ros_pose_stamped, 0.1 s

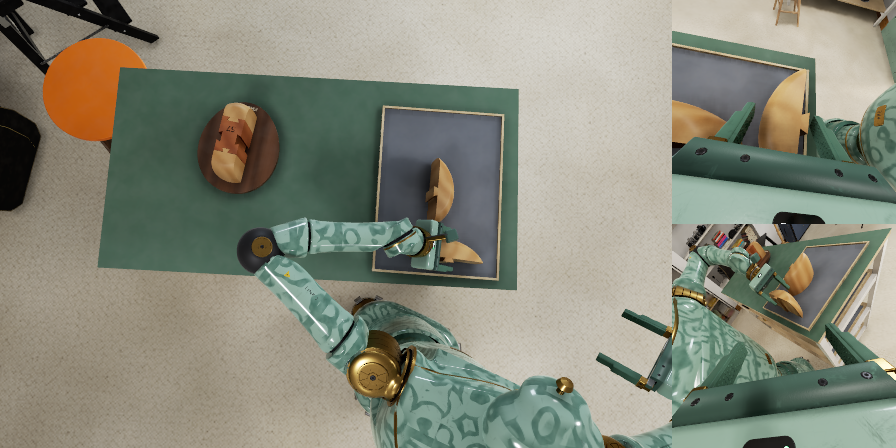R 325 -178 287, 13 84 -52, 89 -33 -31, 110. L 371 153 100, 20 -68 -70, -96 -29 0, 78. Base. Camera 206 389 1171, 10 4 -99, 42 -91 1
right_pose: {position: {x: 0.3245, y: -0.1780, z: 0.2866}, orientation: {x: -0.758, y: -0.432, z: -0.306, w: 0.382}}
right_gripper: {position: 0.1100}
left_pose: {position: {x: 0.3713, y: 0.1530, z: 0.0999}, orientation: {x: 0.741, y: -0.550, z: 0.309, w: 0.231}}
left_gripper: {position: 0.0777}
base: {forward: 0.0000, left: 0.0000, turn_left: 0.000}

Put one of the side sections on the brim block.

right_pose: {position: {x: 0.3245, y: -0.1778, z: 0.2866}, orientation: {x: -0.757, y: -0.432, z: -0.306, w: 0.382}}
left_pose: {position: {x: 0.3710, y: 0.1528, z: 0.0997}, orientation: {x: 0.741, y: -0.550, z: 0.309, w: 0.230}}
left_gripper: {position: 0.0377}
base: {forward: 0.0002, left: -0.0002, turn_left: 0.000}
